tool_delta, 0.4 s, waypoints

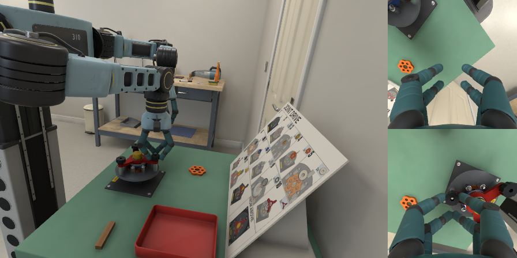R -90 307 604, 0 100 0, -98 0 -18, 19, tips 19 -18 130, 19 18 131, -19 5 127, -19 -6 127. L -90 261 806, 0 100 0, -57 0 82, 33, tips 19 24 131, 19 -24 131, -19 -24 131, -19 24 131. Base. Camera 403, 3 34 94, 100 -9 0

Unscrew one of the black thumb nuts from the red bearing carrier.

R504488500500500588510t500496500i500505500m500504500r500496500 L500500500t500500500i500500500m500500500r500500500 B500500500
